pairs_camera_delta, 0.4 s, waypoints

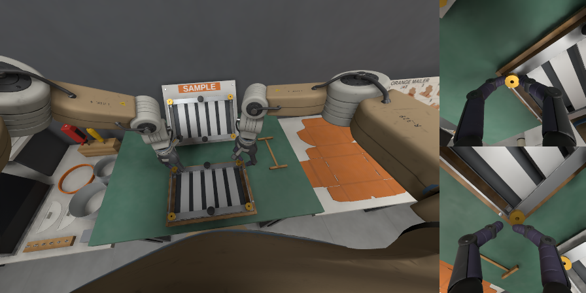R 100 60 641, 1 58 82, -75 -53 39, 16, tips 0 -25 146, 0 7 141. L -189 95 618, -1 59 81, 89 37 -26, 18, tips 0 16 145, 0 -18 146. Base. Camera 607, 0 -59 -81

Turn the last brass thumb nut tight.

R: position x=-14 y=+5 z=-4 rotation rx=-0.7 ry=-7.1 rz=-8.7 grip=+16 thumb thumb_x=+0 thumb_y=+3 thumb_z=+0 index index_x=+0 index_y=+20 index_z=+6 | L: position x=+2 y=-2 z=-1 rotation rx=+0.3 ry=+5.3 rz=+6.4 grip=-17 thumb thumb_x=+0 thumb_y=-37 thumb_z=-23 index index_x=+0 index_y=+52 index_z=-41 | base forward=+0 left=+0 turn_left=+0.0
